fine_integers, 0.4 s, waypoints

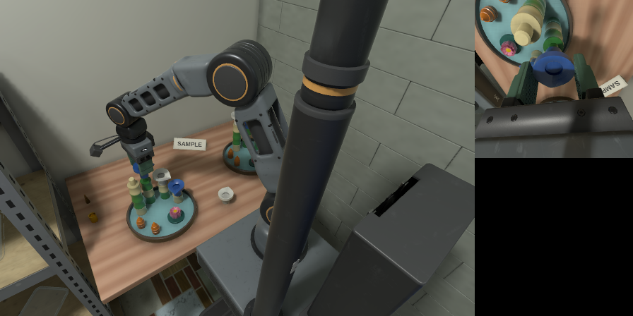R 447 213 175, 1 0 -100, 100 10 1, 50. Base. Camera -175 357 704, 59 -48 -65, -61 -79 4
44709,21302,17506,21064,23201,95,5046,0,0,0

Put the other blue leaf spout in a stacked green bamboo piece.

44731,21321,15676,21061,23198,109,4058,3,1,3
